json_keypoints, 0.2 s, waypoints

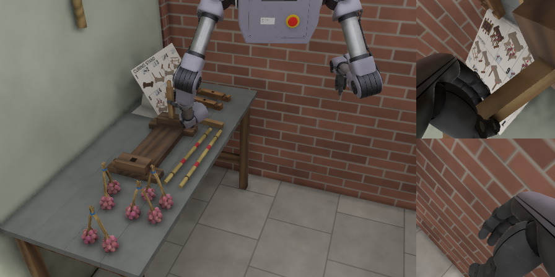R 281 -330 201, 0 0 -100, 100 0 0, 34, tips 15 22 124, 23 71 125, 5 71 125, -13 71 122, -33 72 109. L 180 481 172, 26 97 -1, -96 26 7, 20, tips 15 -29 124, 22 -65 125, 5 -65 125, -12 -63 121, -31 -62 109. Base. Camera -1520 61 1121, 82 12 -56, 12 -99 -3
{"right": {"points": [280.7, -330.5, 320.8, 253.4, -330.5, 200.8, 307.6, -330.3, 200.7], "thumb": [15.3, 22.1, 124.3], "index": [22.7, 71.4, 125.3], "middle": [5.0, 71.1, 125.3], "ring": [-13.0, 71.4, 121.8], "little": [-33.3, 72.0, 109.3]}, "left": {"points": [149.4, 365.2, 173.1, 161.1, 486.3, 173.4, 199.9, 475.8, 170.6], "thumb": [14.7, -29.5, 124.3], "index": [22.1, -65.1, 125.3], "middle": [5.0, -64.5, 125.1], "ring": [-12.2, -63.3, 121.4], "little": [-31.2, -62.2, 109.0]}, "base": [0.0, 0.0, 0.000]}

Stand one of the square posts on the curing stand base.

{"right": {"points": [280.7, -330.4, 320.8, 253.5, -330.4, 200.8, 307.5, -330.2, 200.7], "thumb": [15.3, 22.3, 124.3], "index": [22.5, 71.5, 125.3], "ring": [-13.3, 71.2, 121.8], "little": [-33.5, 71.9, 109.3]}, "left": {"points": [148.9, 365.6, 166.9, 167.7, 484.8, 166.7, 192.4, 478.2, 164.8], "thumb": [16.1, -57.7, 113.9], "index": [21.1, -49.4, 119.5], "middle": [5.0, -57.4, 122.2], "ring": [-12.2, -59.2, 120.6], "little": [-32.0, -61.3, 108.9]}}
